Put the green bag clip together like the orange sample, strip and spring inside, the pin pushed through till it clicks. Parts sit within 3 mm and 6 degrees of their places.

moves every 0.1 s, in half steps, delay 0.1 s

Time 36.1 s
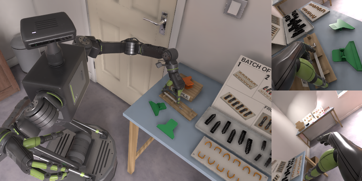C548 R454642320592527530533493406096t515488623i521606624m504606625r487607622l472604602e361696321 L556720444480597483434500575062t515506625i515402625m506457574r490460566l478461560e501698521

hold
Lm500500498r500500498l501499498
Lt500498501i501503501
Li500503501
Lt500498500
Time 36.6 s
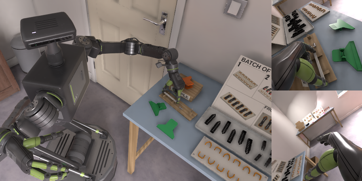C548 R454642320592527530533493406096t515488623i521606624m504606625r487607622l472604602e361696321 L556720444480597483434500575061t515505624i515402625m506457572r490460564l479461558e501698521

hold
L500484500
L497460496500502500500
L485456487500510500500
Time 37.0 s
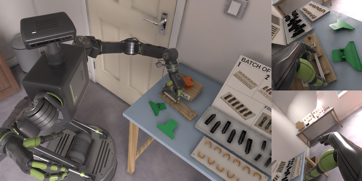C548 R454642320592527530533493406096t515488623i521606624m504606625r487607622l472604602e361696321 L556719444480597483434500575061t515505624i515402626m506457572r490460564l479460558e501698520

L468468474500520500500
L458486465500526500500e510492488
L454502462500530500500
L451510461500532500500
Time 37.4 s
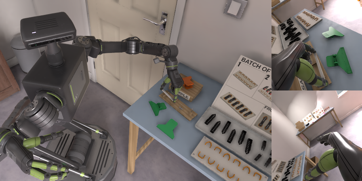C548 R454642320592527530533493406096t515488623i521606624m504606625r487607622l472604602e361696321 L550712439479597486444500583061t515505624i515402626m506457572r490460564l479460558e503695518

L453512460500530500500
L461510467500526500500
L468508474500520502500
L481504485500512502500
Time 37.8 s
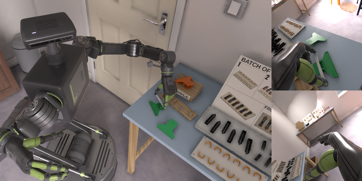C548 R454642320592527530532493406096t515488623i521606624m504606625r487607622l472604602e361696321 L540714430476597491464500593061t515505624i515402626m506457572r490460564l479460558e505697514

L493502497
hold
hold
L484504493498498500500
